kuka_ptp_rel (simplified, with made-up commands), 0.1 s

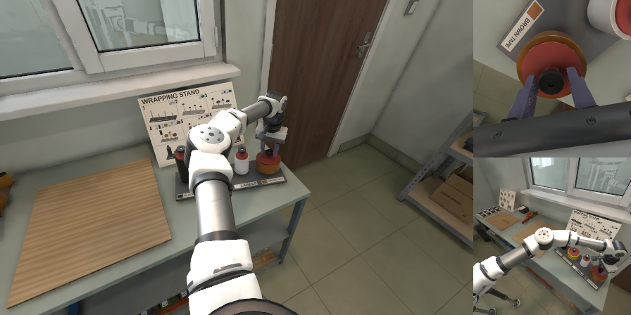R joints -29 96 105 57 76 81 -18, 907 15 103, 1 -1 -100, 14 99 -1, 41. Torso joints 582. Base. Camera 252 16 660, 72 15 -67, 20 -98 0

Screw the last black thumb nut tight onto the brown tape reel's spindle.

PTP_REL {A1 0.16, A2 0.25, A3 0.62, A4 -0.13, A5 -0.60, A6 -0.26, A7 -11.52}
